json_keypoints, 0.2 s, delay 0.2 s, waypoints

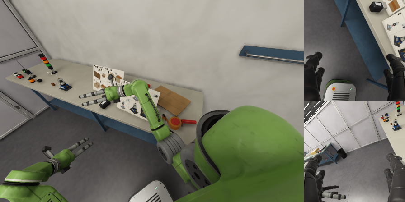R 596 14 450, 52 82 -25, 66 -57 -48, 126, tips 18 -74 147, 18 74 147, -18 74 147, -18 -74 147. L 466 207 236, 55 -24 -80, 12 -93 36, 126, tips 18 74 147, 18 -74 147, -18 -74 147, -18 74 147. Base. Head -31 46. Camera 102 -42 822, 59 -36 -72, -52 -85 0
{"right": {"points": [533.4, -83.8, 479.6, 547.5, 55.8, 485.4, 644.5, -27.4, 414.7], "thumb": [18.4, -73.9, 146.6], "index": [18.4, 73.9, 146.6], "middle": [-18.4, 73.8, 146.7], "ring": [-18.4, -73.8, 146.7]}, "left": {"points": [400.4, 235.1, 332.6, 474.9, 138.9, 262.4, 457.2, 274.2, 210.2], "thumb": [18.4, 74.0, 146.6], "index": [18.4, -74.1, 146.5], "middle": [-18.4, -74.1, 146.5], "ring": [-18.4, 74.1, 146.5]}, "base": [0.0, 0.0, 0.000], "head": [-0.549, 0.801]}

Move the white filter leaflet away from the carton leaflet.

{"right": {"points": [532.2, -114.8, 478.0, 531.3, 22.8, 449.8, 629.9, -66.4, 389.4], "thumb": [18.4, -73.8, 146.7], "index": [18.4, 73.6, 146.7], "middle": [-18.4, 73.6, 146.7], "ring": [-18.4, -73.6, 146.7]}, "left": {"points": [400.2, 235.3, 332.4, 474.6, 139.1, 262.1, 457.0, 274.5, 210.0]}, "head": [-0.548, 0.798]}
